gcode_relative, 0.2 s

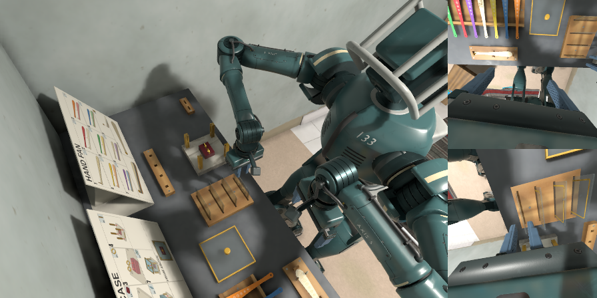R 361 -102 900, 1 -1 -100, 98 19 1, 22. L 307 173 1070, 0 0 -100, 0 -100 0, 110. Base. Camera 622 386 1768, -22 -55 -81, -95 32 4

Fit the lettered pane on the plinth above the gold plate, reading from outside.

T1 G91 G1 X-0.3 Y10.3 Z-11.1
